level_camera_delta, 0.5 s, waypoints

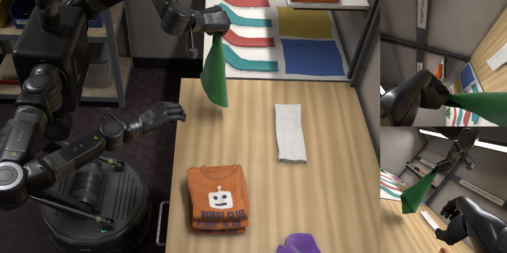R -56 988 944, 59 71 38, 60 -71 38, 34, tips 15 22 124, 21 71 125, 4 71 125, -13 72 122, -27 74 109. L 94 822 1171, 17 76 63, -95 29 -9, 0, tips 13 -40 125, 21 -52 126, 2 -53 127, -13 -47 122, -28 -49 109. Base. Camera 2009, 0 74 68, 100 0 0

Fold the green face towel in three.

R500500500500500500499t500500500i500499500m500500500r500500500l500500500 L502500496506499497500t510454471i497528485m503516491r500500500l500500500 B500500500
